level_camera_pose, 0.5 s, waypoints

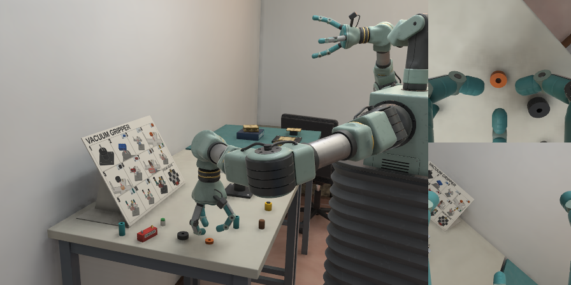R 386 -23 1556, -100 7 6, 5 -12 99, 142, tips 0 -82 147, 71 41 147, -71 41 147. L -10 501 1022, 0 100 0, -62 0 -79, 38, tips 0 27 132, 23 -13 133, -23 -13 132. Base. Camera 538, 0 24 97, 100 -1 0
R597494639400507506505488599142t500500500i500500500m500500500 L497625506500600500438500421038t500500500i500500500m500500500 B500500500

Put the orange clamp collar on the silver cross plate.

L498635506500600500439500421038
